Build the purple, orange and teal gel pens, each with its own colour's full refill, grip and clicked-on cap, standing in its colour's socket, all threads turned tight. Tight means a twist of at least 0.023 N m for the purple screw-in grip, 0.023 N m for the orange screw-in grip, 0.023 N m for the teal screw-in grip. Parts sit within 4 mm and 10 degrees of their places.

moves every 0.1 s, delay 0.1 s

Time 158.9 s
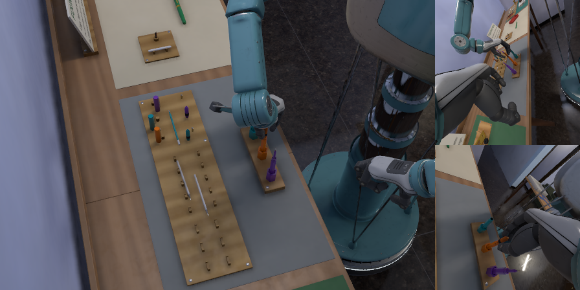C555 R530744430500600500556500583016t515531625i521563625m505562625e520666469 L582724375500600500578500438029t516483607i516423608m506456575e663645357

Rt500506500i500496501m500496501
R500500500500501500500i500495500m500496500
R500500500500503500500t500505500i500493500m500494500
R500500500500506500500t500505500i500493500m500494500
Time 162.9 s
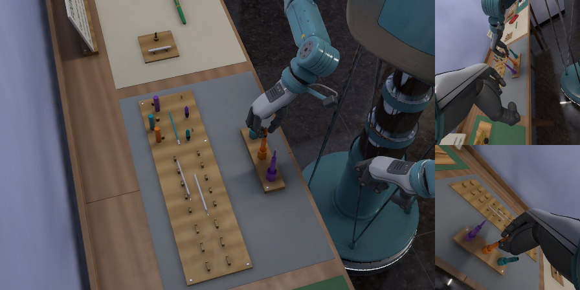C555 R531745429499600500408499462010t515534624i521562626m505556624e552700511 L582724375500600500578500438029t516483607i516423608m506456575e663645357

R500500500500446499500m500504501
R500499500500445499500i500499500
R501499500500445499500i500499500e447457509
R500500501500446499500
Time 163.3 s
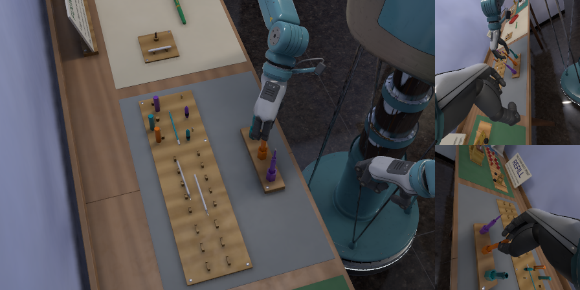C555 R531745430500600501463500407017t515531624i521564626m504562625e532688523 L582724375500600500578500438029t516483607i516423608m506456575e663645357

R498500501500452499500
R498499500499458499500
R498499500499461500500
R497499500500461500500
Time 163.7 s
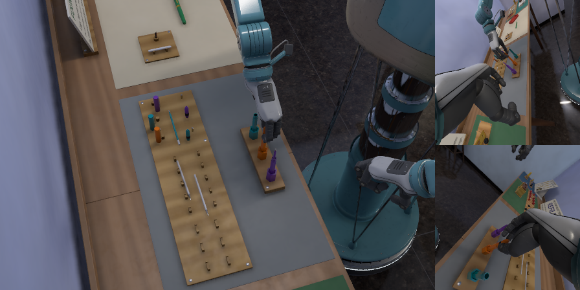C555 R531745430500600500529500404017t515531624i521563625m504562625e515672520 L582724375500600500578500438029t516483607i516423608m506456575e663645356

R499500499500461500500
R500499498500458499500
R501499499500453499500
R501499499500448500500
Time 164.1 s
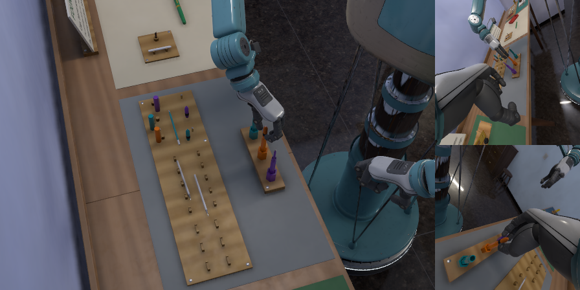C555 R530745430500600500578500437017t515531624i521563625m504562625e512669510 L582724375500600500578500438029t516483607i516423608m506456575e663645356

R500500500500445500500e505500450
R500500500500445500500
R500500499500445500500
R500500499500445501500
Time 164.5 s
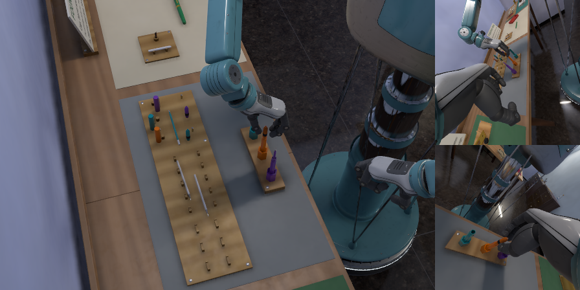C555 R530745430501600499599499511017t515531624i521563625m504562625e514669490 L582724375500600500578500438029t516483607i516423608m506456575e663645357

R500500500500445501500e513490455
R500501500500445502500
R499501499500445502500
R500500499501454501500
